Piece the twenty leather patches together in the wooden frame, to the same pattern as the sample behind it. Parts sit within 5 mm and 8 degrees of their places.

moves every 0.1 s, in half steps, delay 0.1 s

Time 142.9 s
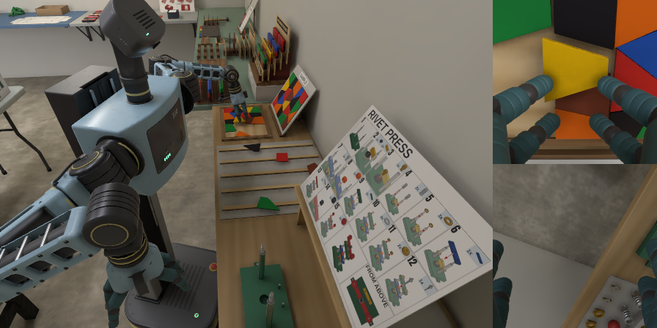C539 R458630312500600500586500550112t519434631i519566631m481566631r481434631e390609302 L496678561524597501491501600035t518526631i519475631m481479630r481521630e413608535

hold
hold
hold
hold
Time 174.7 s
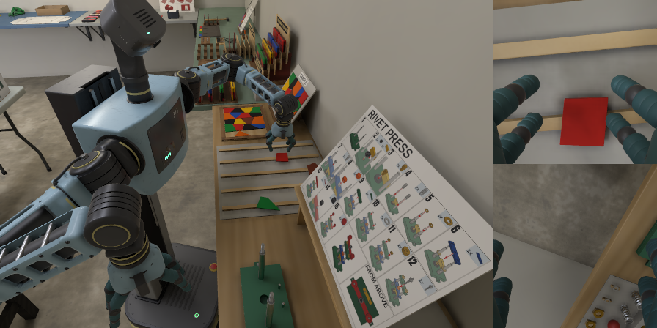C539 R458630312499600500586501550112t519434631i519566631m481566631r481434631e390608302 L537676493499597523600501499057t519537631i519464631m481463631r481536631e486607535

hold
L500502500
hold
hold
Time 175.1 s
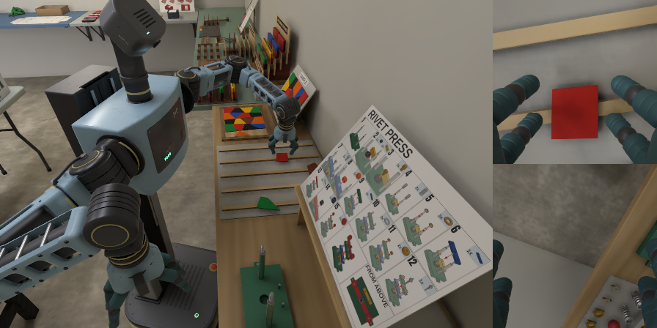C539 R458630312500600500586500550112t519434631i519566631m481566631r481434631e390608302 L539677491501597524600500495057t519537631i519464631m481463631r481536631e488608534

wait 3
L497498501
hold
L497498501
hold
hold
L497504501t500498500i500503500m500503500r500497499
L497512501t500496500i500506499m500506500r500494499
L497516501t500498500i500503500m500503500r500497500
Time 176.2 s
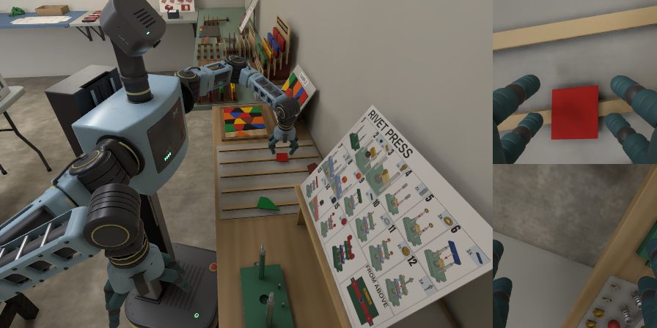C539 R458630312499600500586500550112t519434631i519566631m481566631r481434631e390608302 L539677491501597524600500495055t519536631i519465631m481464631r481535631e488608534

L497518501t500496500i500505500m500506500r500495500
L499512502t500490500i500510500m500510500r500491500
Lt500488500i500512500m500512500r500488500
L498502504t500488500i500511500m500511500r500489500
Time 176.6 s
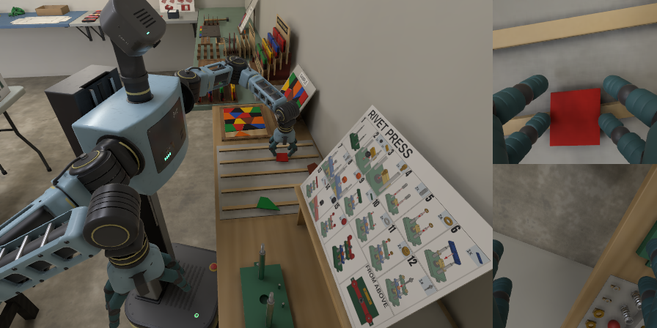C539 R458630312499600500586500550112t519434631i519566631m481566631r481434631e390608302 L539680491501597524600500495039t519528631i519473631m481473631r481527631e489609534

Lt500497499i500504499m500504499r500496499
L498500505t500498499i500505499m500505499r500495499
Li500503499
L498498504
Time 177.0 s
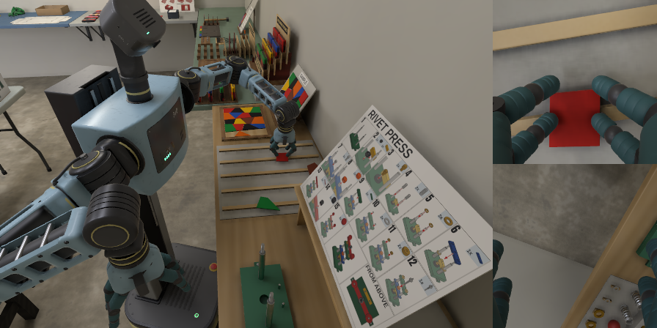C539 R458630312499600500586500550112t519434631i519566631m481566631r481434631e390608302 L539680492501597523600500495024t519521630i519481630m481477631r481523631e488609534

L498496504
L498488504
L497478507
L487470529500498500500
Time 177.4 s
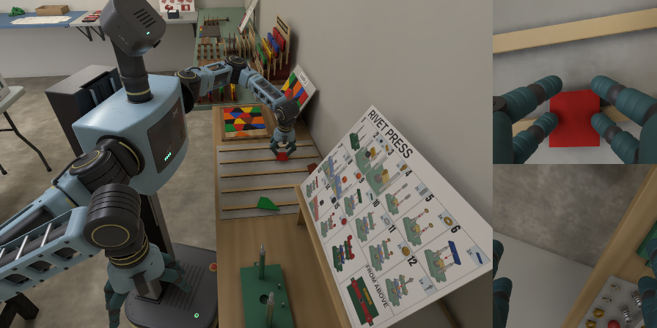C539 R458630312499600500586500550112t519434631i519566631m481566631r481434631e390608302 L539679492501597523600500495022t519520630i519482630m481477631r481523631e488608534

L474470559500496500500
L461478594500492500500
L451486620500490500500
L445494635500488500500
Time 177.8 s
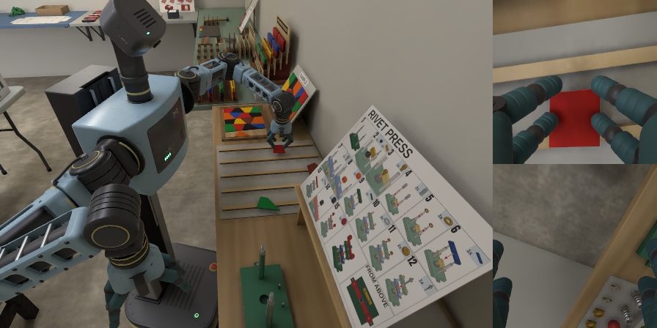C539 R458630312499600500586500550112t519434631i519566631m481566631r481434631e390608302 L536675500501597523600500497022t519520630i519482630m481477631r481523631e481606538

L442496641502488501500
L439500642502488501500
L441502638502488501500e395482519
L447508625
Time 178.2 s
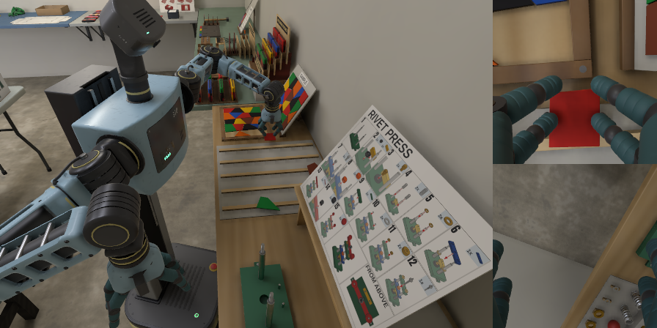C539 R458630312499600500586500550112t519434631i519566631m481566631r481434631e390608302 L526675525499597523600500504022t519520630i519482630m481477631r481523631e463602545

L456514605500492500500
L470520572
L481522542
L492518518
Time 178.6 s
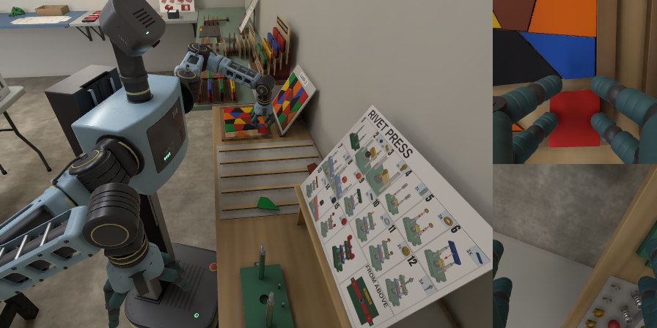C539 R458630312500600500586500550112t519434631i519566631m481566631r481434631e390608302 L519677541498597523600500508022t519520630i519482630m481477631r481523631e450600546

L497510507503500499500
hold
hold
L498498499
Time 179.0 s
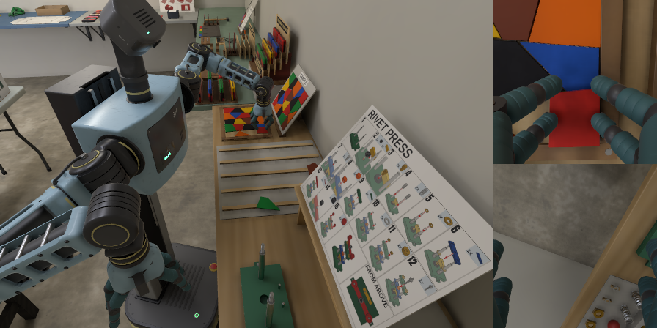C539 R458630312499600500586500550112t519434631i519566631m481566631r481434631e390608302 L519679543498597524600500509022t519520630i519482630m481477631r481523631e449600546

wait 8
L499502497
L499506497
L499508497
L501506498
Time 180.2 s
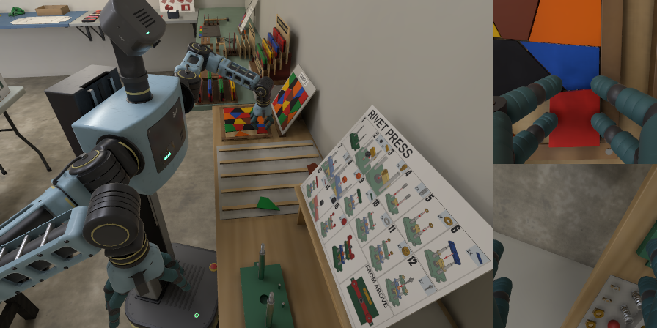C539 R458630312499600500586500550112t519434631i519566631m481566631r481434631e390608302 L518679543498597524600500509022t519520630i519482630m481477631r481523631e450600546

Lt500502500i500497500m500502499r500498499
Lt500507501i500491501m500496500r500504500
Lt500510501i500487501m500492500r500508500
L498498499t500509501i500489501m500492500r500509500
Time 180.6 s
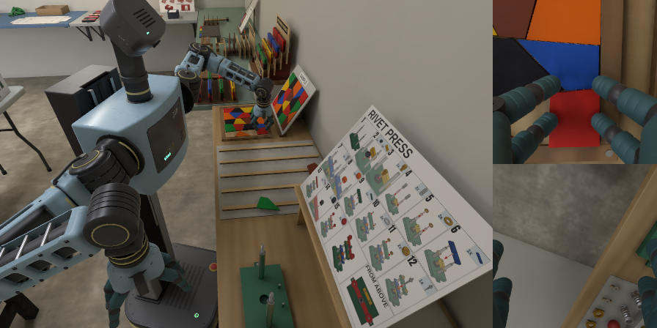C539 R458630312499600500586500550112t519434631i519566631m481566631r481434631e390608302 L519680543498597524600500509027t519523630i519479630m481477631r481523631e450600546

Lt500505500m500494500r500506500
hold
hold
hold
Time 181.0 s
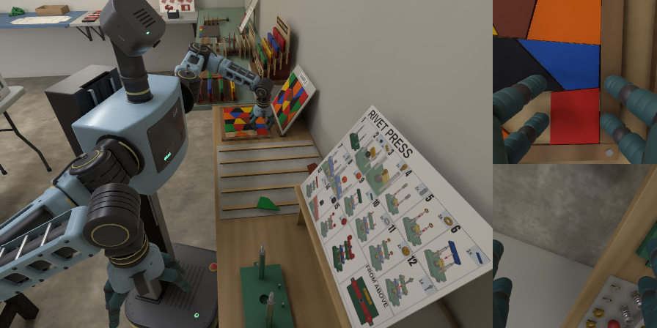C539 R458630312499600500586500550112t519434631i519566631m481566631r481434631e390608302 L519680542498597524600500509046t519531631i519469631m481469631r481531631e450600546

hold
L499488497
L500476489500502500500t500506500i500494500m500494500r500506500
L507468459500510500500t500507500i500492500m500492500r500508500
L514470425500520500500t500506500
L521480383500536500500
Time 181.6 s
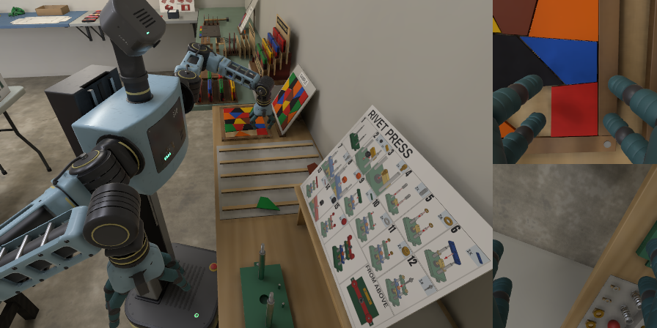C539 R458630312499600500586500550112t519434631i519566631m481566631r481434631e390608302 L519677541498597524600500507055t519536631i519465631m481465631r481535631e450600546

L525488356500550500500
L524496338499564502500
L522498332499572502500
L519500329497578501500
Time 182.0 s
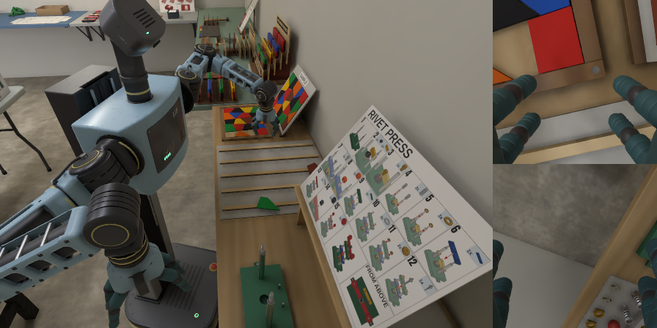C539 R458630312499600500586501550112t519434631i519566631m481566631r481434631e390608302 L523674520504597524598500483061t519539631i519461631m481461631r481539631e458601545

L517500328498584499500
L514500325498586499500
L511498323498590499500e616526446
L504498323497590501500e618522432
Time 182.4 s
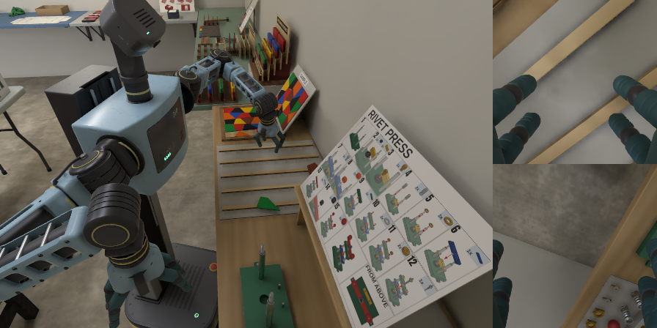C539 R458630312499600500586501550112t519434631i519566631m481566631r481434631e390608302 L527674492514597520581501441061t519539631i519461631m481461631r481539631e475606541

L502498324498590499500e616516420
L495500323498586499500e611522407
Re503506499 L491500323498582499500e606522394
L486500323497576501500e598518384
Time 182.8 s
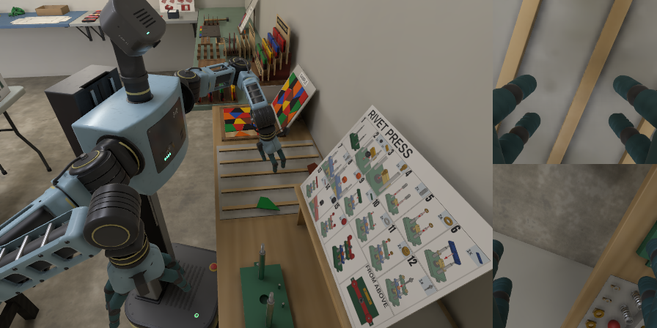C539 R458630312499600500586501550112t519434631i519566631m481566631r481434631e390608302 L528674462522597511542501409061t519539631i519461631m481461631r481539631e495610529

L483500326497570501500
L481502341498558499500
L480506362498546499500
L485512401498530499500
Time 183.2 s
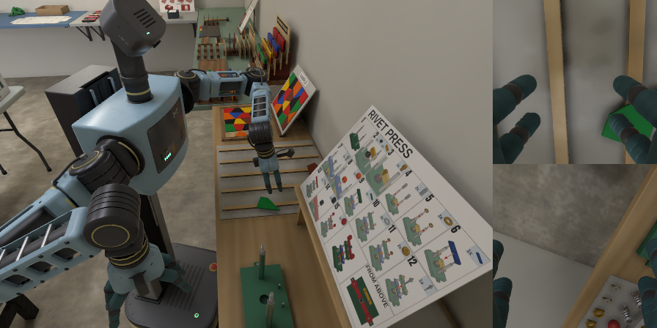C539 R458630311499600500586501550112t519434631i519566631m481566631r481434631e390609302 L526675433523597502503501400061t519539631i519461631m481461631r481539631e510613509

L490514439
L495512472
L498506490498502499500
hold
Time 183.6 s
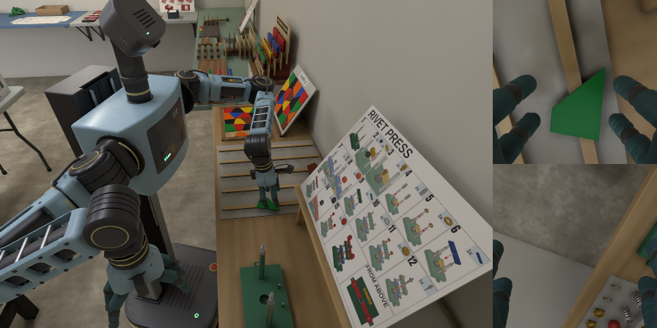C539 R458630311499600500586500550112t519434631i519566631m481566631r481434631e390609302 L524677420524597498490501401061t519539631i519461631m481461631r481539631e514615497

L499500502
hold
hold
L498506504500498500500t500498500i500503500m500504500r500497500
L498512505500496500500t500496500i500506500m500506500r500494500
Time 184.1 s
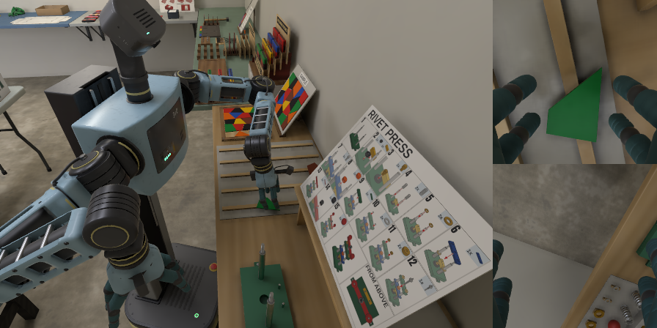C539 R458630311499600500586500550112t519434631i519566631m481566631r481434631e390609302 L524677419524597498489500401061t519539631i519461631m481461631r481539631e514615497

L498516505t500498500i500503500m500503500r500497500
L498518504t500496500i500506500m500505500r500494500
Lt500490500i500510500m500510500r500490500
L499508502t500488500i500512500m500512500r500488500
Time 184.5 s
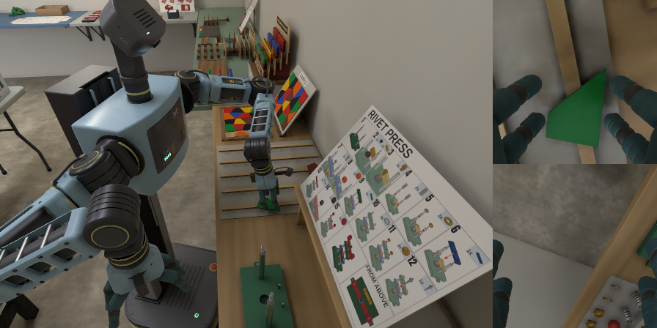C539 R458630311499600500586500550112t519434631i519566631m481566631r481434631e390609302 L524679420524597498491501400054t519535631i519465631m481465631r481535631e514616497

L501502503t500488500i500511500m500511500r500489500
Lt500497499i500506499m500505499r500495499
L503500503t500498499i500505499m500506499r500494499
L504500502
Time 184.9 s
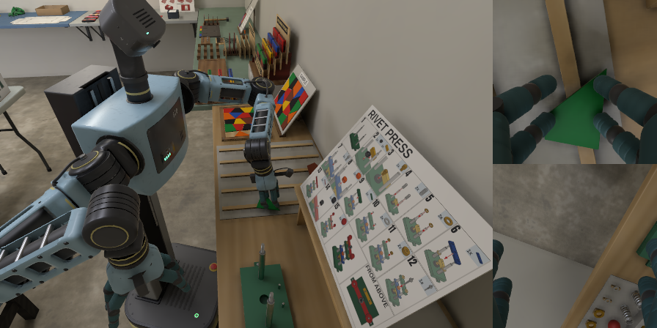C539 R458630311500600500586500550112t519434631i519566631m481566631r481434631e390609302 L524680420524597498491500400029t519523631i519478631m481475631r481525631e514616497

hold
L501496503
L498486504
L497476512498496499500
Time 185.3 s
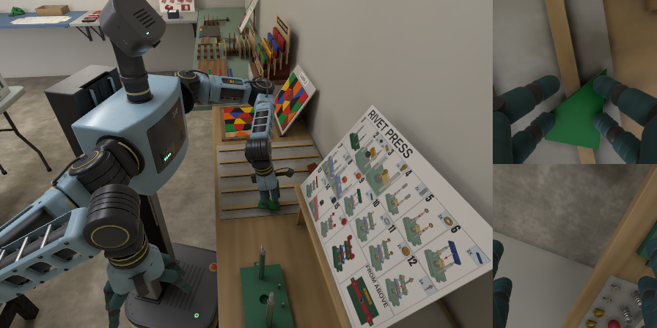C539 R458630311499600500586500550112t519434631i519566631m481566631r481434631e390609302 L524680420524597498491500400026t519522630i519480630m481475631r481525631e514616497

L494470543498480499500
L490470583500460500500
L484478624500430500500
L478488652500406500500
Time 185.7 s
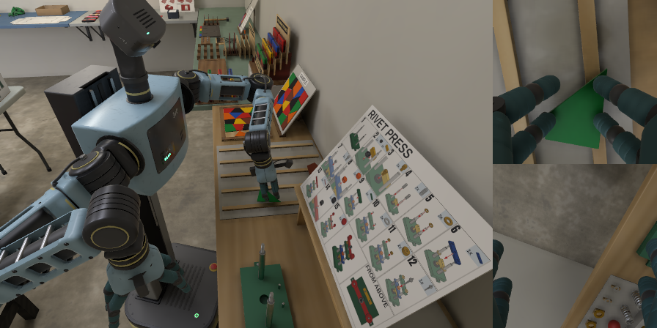C539 R458630311499600500586500550112t519434631i519566631m481566631r481434631e390609302 L523675428524597501504500400026t519522630i519480630m481475631r481525631e513615502

L475496660500390500500
L472498656502382501500
L472500647502378501500
L472500638501376503500
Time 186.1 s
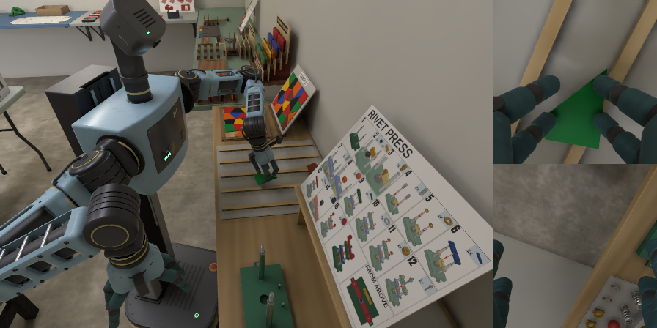C539 R458630312500600500586500550112t519434631i519566631m481566631r481434631e390609302 L520674450521597511553499415026t519522630i519480630m481475631r481525631e503614519

L470500631502376501500
L469500624502376501500
L469500620504378502500
L468500617501378503500
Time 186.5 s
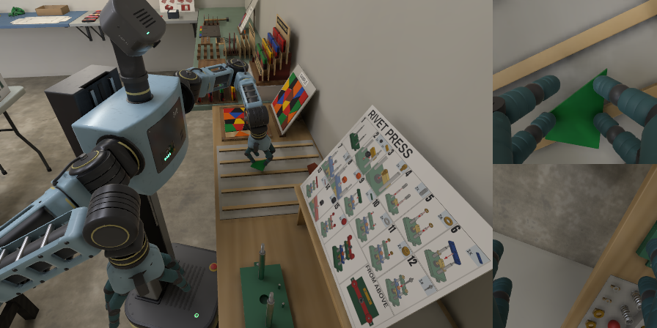C539 R458630312499600500586500550112t519434631i519566631m481566631r481434631e390609302 L515674474506597522597499477026t519522630i519480630m481475631r481525631e490611533

L469500613502378501500
L468500611502378501500
L471498610502378501500
L471498610502378501500e401466531
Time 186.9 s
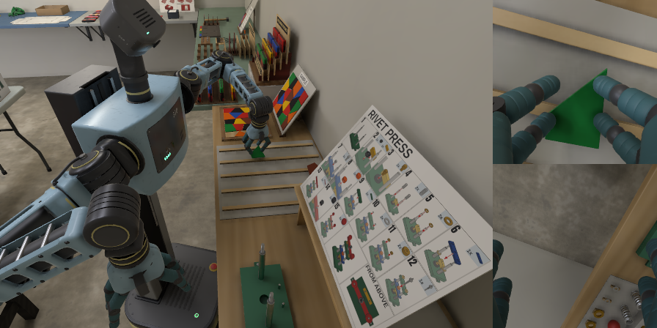C539 R458630312499600500586500550112t519434631i519566631m481566631r481434631e390609302 L510675492490597521590500544026t519522630i519480630m481475631r481525631e474606541

L472498612502378501500e400472523
L473500615500380500500
L474500622500380500500
L476504629500384500500
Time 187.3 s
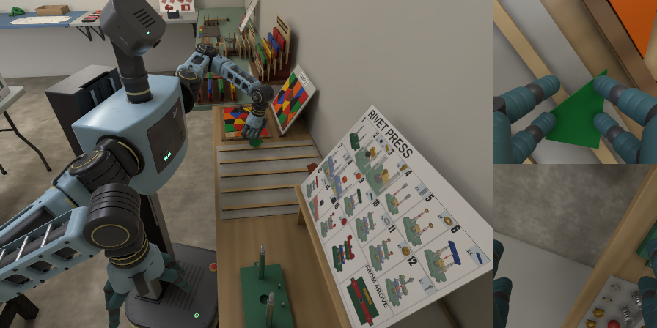C539 R458630312499600500586500550112t519434631i519566631m481566631r481434631e390609302 L505675511478597509541500591026t519522630i519480630m481475631r481525631e457601546

L479508626502398501500
L483512613502418501500e449488497
L488520582502446501500e470496498
L493522551502468501500e485504500
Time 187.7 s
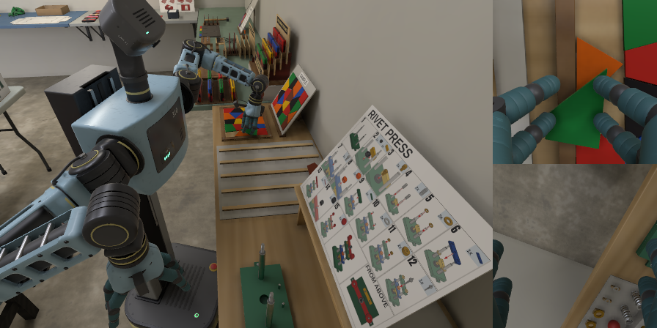C539 R458630312500600500586500550112t519434631i519566631m481566631r481434631e390609302 L502676530476597496485500599026t519522630i519480630m481475631r481525631e445597546

L496518524e500504500
hold
hold
hold
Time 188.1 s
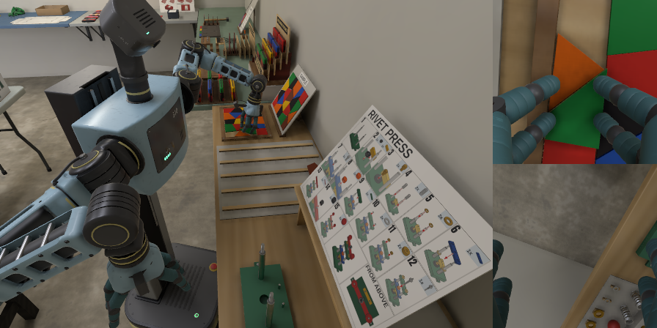C539 R458630312499600500586500550112t519434631i519566631m481566631r481434631e390609302 L501679535476597494476500597026t519522630i519480630m481475631r481525631e443597546

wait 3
L501500498
L502500496
hold
hold
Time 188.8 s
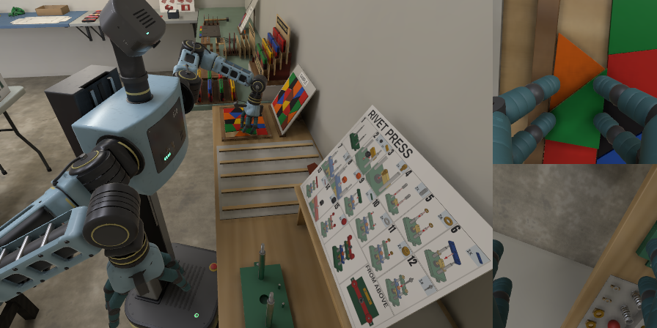C539 R458630312500600500586500550112t519434631i519566631m481566631r481434631e390609302 L501679534476597494476500597026t519522630i519480630m481475631r481525631e444597546

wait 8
L500502500
L502504501
L501506503
L499506502
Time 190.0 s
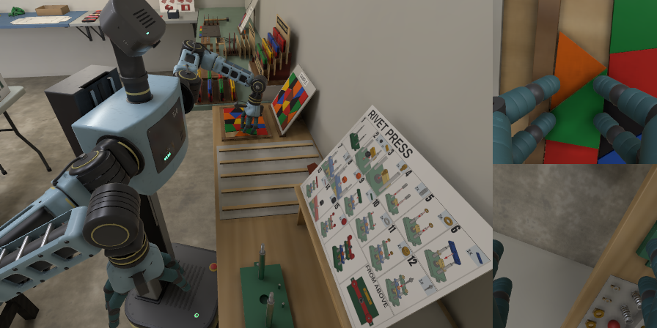C539 R458630312500600500586500550112t519434631i519566631m481566631r481434631e390609302 L502679534476597494476500597026t519522630i519480630m481475631r481525631e444597546

Lt500503500i500497500m500502499r500498499
Lt500508501i500491501m500496500r500504500
Lt500511501i500487501m500492500r500508500
Li500489500m500491500r500509500
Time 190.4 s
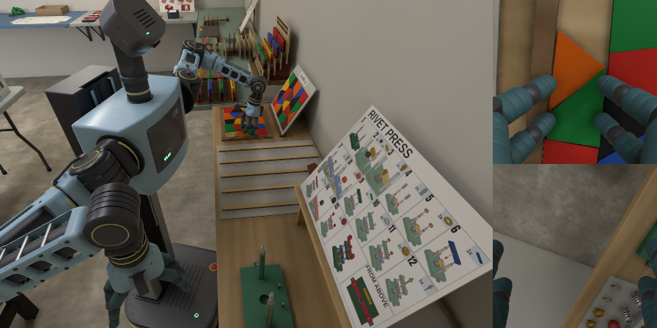C539 R458630312500600500586500550112t519434631i519566631m481566631r481434631e390609302 L501680535476597494476500597036t519527631i519476631m481474631r481526631e444597546

Li500493500m500494500
L500498500
hold
hold
L501488498
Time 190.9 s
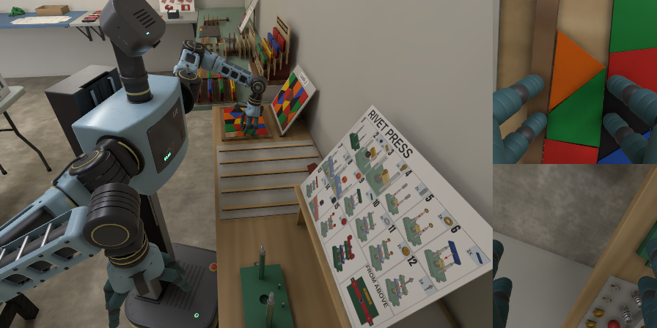C539 R458630312499600500586500550112t519434631i519566631m481566631r481434631e390609302 L502680535476597494476500597050t519534631i519467631m481467631r481534631e444597546

L506476492499500497500t500502500i500498500m500498500r500502500
L529470469500498496500
L558472443501496492500r500501500
L589482413504494486500
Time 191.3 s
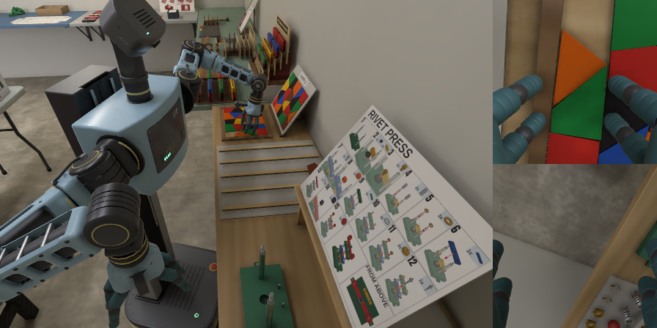C539 R458630312500600500586500550112t519434631i519566631m481566631r481434631e390609302 L503677533477597494476500597053t519535631i519466631m481466631r481535631e444597546

L612492394506490481500
L624500384506488476500
L630502380508486473500
L631502381508486471500
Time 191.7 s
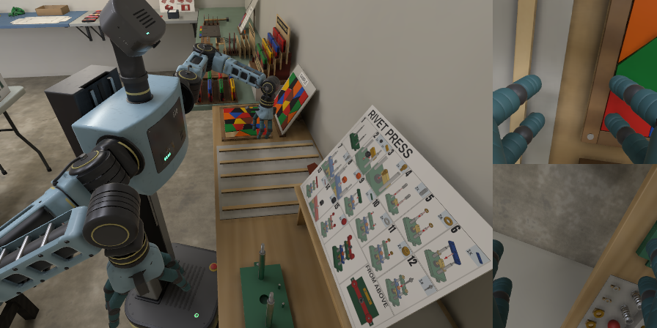C539 R458630312500600500586500550112t519434631i519566631m481566631r481434631e390609302 L520675518486599497471499596054t519535631i519465631m481465631r481535631e458601546

L631500381510484467500
L631498381510484467500e620526451
L631496381510484467500
L631494383511486470500
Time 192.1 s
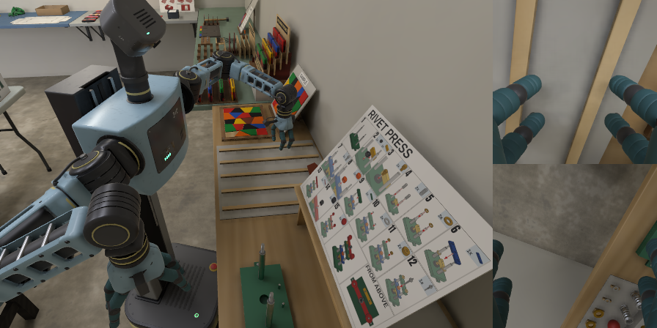C539 R458630312499600500586501550112t519434631i519566631m481566631r481434631e390609302 L542676499502600502463499593054t519535631i519465631m481465631r481535631e478606540

L627494386510486474500
L615498393508490477500
L599500406506492481500
L570508430
